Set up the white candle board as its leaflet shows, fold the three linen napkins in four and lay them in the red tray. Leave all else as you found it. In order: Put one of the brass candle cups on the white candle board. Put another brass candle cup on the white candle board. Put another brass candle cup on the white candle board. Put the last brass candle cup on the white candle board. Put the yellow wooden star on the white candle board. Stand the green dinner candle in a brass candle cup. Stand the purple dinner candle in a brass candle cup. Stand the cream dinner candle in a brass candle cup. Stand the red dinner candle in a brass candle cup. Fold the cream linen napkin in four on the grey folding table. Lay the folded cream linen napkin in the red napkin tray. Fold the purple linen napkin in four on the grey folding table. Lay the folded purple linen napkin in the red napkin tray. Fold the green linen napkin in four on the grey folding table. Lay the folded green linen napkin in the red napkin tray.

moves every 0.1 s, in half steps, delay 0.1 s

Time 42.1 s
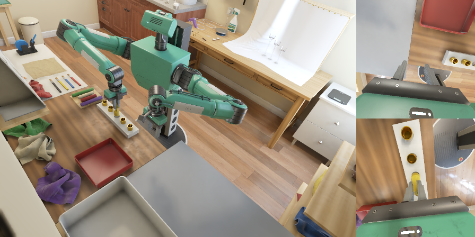C542 R442708486500600500571500571010e371630543 L497691430500600500430500571048e588654443

R500508502
R500510504
R500510504
R500508502
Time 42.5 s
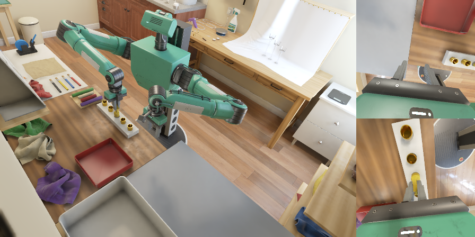C542 R442710486500600500571500571010e371631543 L497691430500600500430500571048e588654443

R500508502
R500510502
R500512504
R500510504
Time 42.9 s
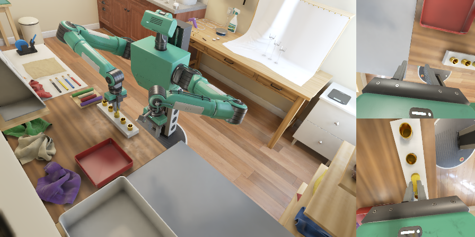C542 R442712486500600500571500571010e371632542 L497691430500600500430500571048e588654443

R500508502
R500508502
R500498502
hold
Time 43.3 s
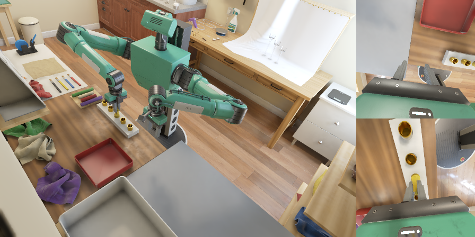C542 R442714486500600500571500571010e371633541 L497691431500600500430500571048e588654443

hold
hold
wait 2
R500498504500500500522
hold
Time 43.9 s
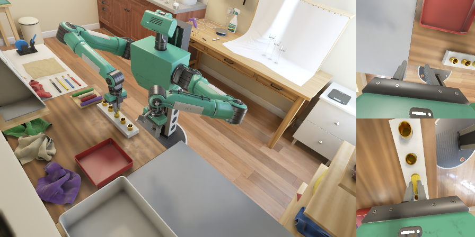C542 R442714486500600500571500571010e371633541 L497691430500600500430500571048e588654443

hold
hold
hold
hold
R498482502
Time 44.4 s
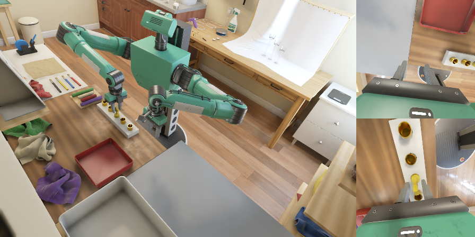C542 R442714486500600501571500571032e371633541 L497691430500600500430500571048e588654443

R498462502
R498440504
R498430506500498500500
R491444509500488500500
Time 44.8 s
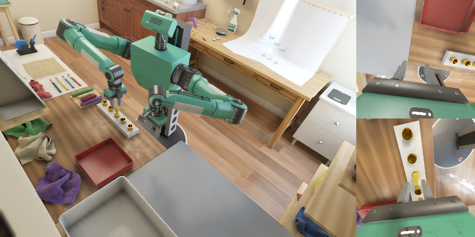C542 R441704486500600500571500571032e371630544 L497691430500600500430500571048e588654443

R485466511500478500500
R481482513500472500500
R481490515500468500500
R479492516500468500500e483508517
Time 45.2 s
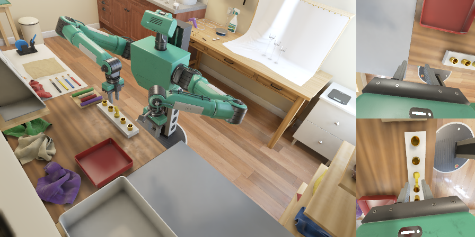C542 R438697488500600500557500582032e369628548 L497691430500600500430500571048e588654443

R479492516500468500500e483508519
R479492516500468500500e481512517
R479494516500468500497e481514517
R479494516500468500500e481512519
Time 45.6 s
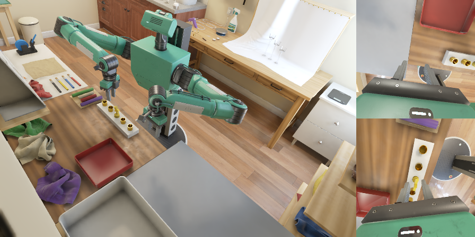C542 R433696491500600500535500594031e365630552 L497691430500600500430500571048e588654443

R479494516500468500500
R477492516500468500500
R477494516500470500500
R479494516500470500500
